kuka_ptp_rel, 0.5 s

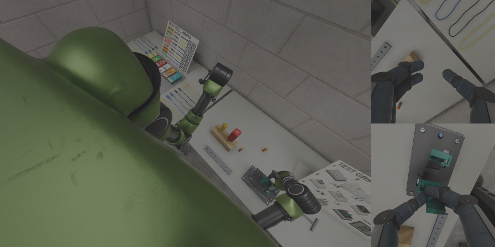R joints 10 -13 126 19 -79 153, 416 -247 141, -4 0 -100, -94 -33 4, 8, tips 0 -16 144, 12 -2 142, -12 21 147. L joints 4 11 129 -23 -105 -157, 492 292 301, 0 0 -100, 77 64 0, 29, tips 0 24 145, 12 -22 146, -12 -23 147. Torso joints 724. Base. Camera 73 46 888, 29 33 -90, 75 -66 0

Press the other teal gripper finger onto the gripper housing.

R: PTP_REL {A1 0.07, A2 -0.29, A3 -0.50, A4 -0.57, A5 0.81, A6 0.70}
R: GRIP(0.3)
L: GRIP(29.2)
